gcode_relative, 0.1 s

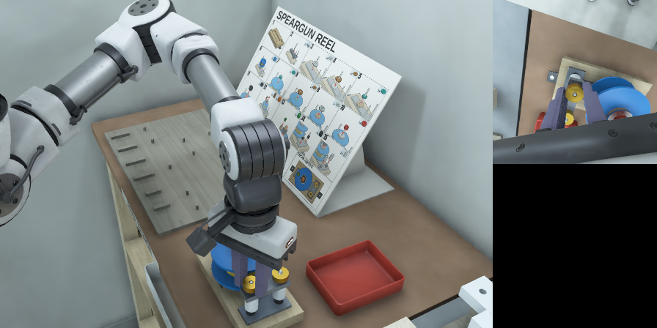R 497 -267 953, -1 -1 -100, -31 95 -1, 24. Base. Camera 191 -638 1503, 51 64 -58, 78 -62 0

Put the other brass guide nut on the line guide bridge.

G91 G1 X0.0 Y0.0 Z0.0 A0.0 B-0.1 C-11.5 S0.4
